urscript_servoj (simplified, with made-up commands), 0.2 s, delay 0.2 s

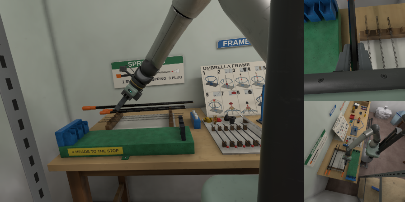R joints -41 29 2 100 63 35 82, 417 513 124, -2 70 -71, 100 3 1, 12. Torso joints 378. Camera -229 264 289, 96 15 -22, 13 -99 -9
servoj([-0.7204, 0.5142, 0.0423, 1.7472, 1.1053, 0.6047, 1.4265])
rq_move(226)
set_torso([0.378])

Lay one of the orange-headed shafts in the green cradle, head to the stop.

servoj([-0.7603, 0.3376, 0.1744, 2.0521, 1.3082, 0.4248, 1.2929])
rq_move(255)
